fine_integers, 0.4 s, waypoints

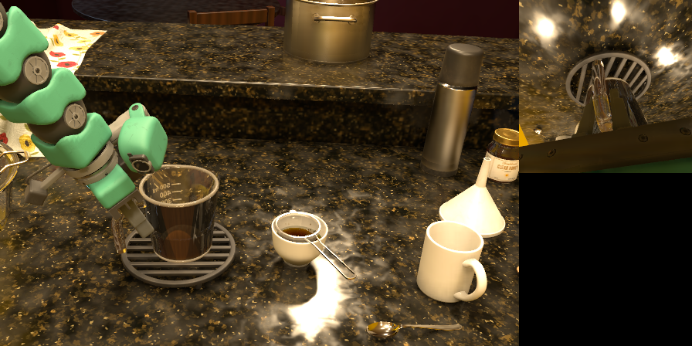R 479 -128 997, 25 -37 -90, 83 56 0, 15. Camera -189 -297 1461, 88 0 -48, 2 -100 4
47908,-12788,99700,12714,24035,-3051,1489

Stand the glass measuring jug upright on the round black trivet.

47866,-12843,99678,12714,24039,-3053,4385
